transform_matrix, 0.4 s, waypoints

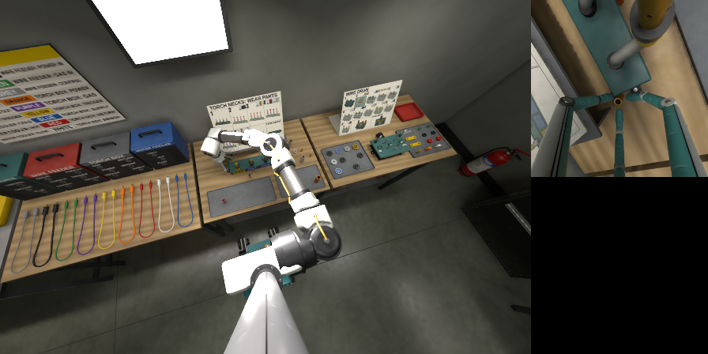R 648 67 42, 18 -11 -98, -49 85 -18, 29, tips 0 -21 200, 18 10 199, -18 10 199. Base. Camera 48 -21 1081, 38 -12 -92, -30 -95 0
matrix: -0.856 -0.486 0.178 0.648 -0.508 0.855 -0.108 0.067 -0.099 -0.183 -0.978 0.042; gripper: 0.029; thumb: 0.000 -0.021 0.200; index: 0.018 0.010 0.199; middle: -0.018 0.010 0.199
base: 0.000 0.000 0.000

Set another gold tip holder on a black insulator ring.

matrix: -0.855 -0.486 0.180 0.651 -0.509 0.854 -0.108 0.066 -0.101 -0.184 -0.978 0.025; gripper: 0.021; thumb: 0.000 -0.016 0.200; index: 0.014 0.008 0.199; middle: -0.014 0.008 0.199
